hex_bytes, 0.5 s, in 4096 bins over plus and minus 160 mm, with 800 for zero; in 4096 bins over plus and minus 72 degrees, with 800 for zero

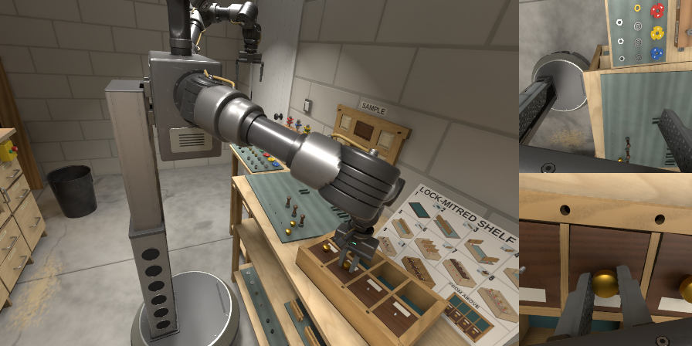R 314 560 507, 0 100 0, -77 0 63, 24. L -42 148 1322, 0 100 0, 100 0 5, 110. Base. Camera 1519, 4 47 88, 100 -8 0

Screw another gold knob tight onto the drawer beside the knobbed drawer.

800800800803802BD0CF6800800800800800800000800800800
